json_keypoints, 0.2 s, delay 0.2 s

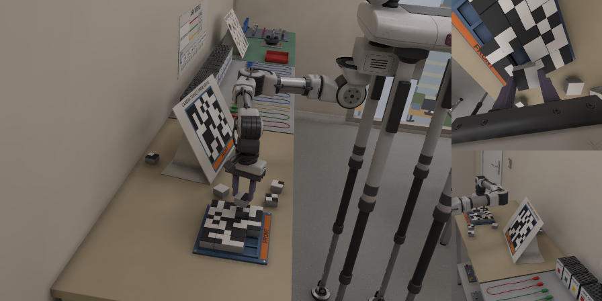R 560 430 100, -1 -1 -100, 96 -29 -1, 40. Base. Camera 515 1516 818, 9 -88 -47, -99 -14 7
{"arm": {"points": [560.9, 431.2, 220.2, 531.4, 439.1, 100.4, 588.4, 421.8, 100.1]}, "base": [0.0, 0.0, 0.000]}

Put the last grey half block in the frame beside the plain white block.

{"arm": {"points": [557.8, 456.6, 209.7, 546.6, 455.5, 89.7, 568.0, 455.4, 89.7]}, "base": [0.1, 0.0, 0.000]}
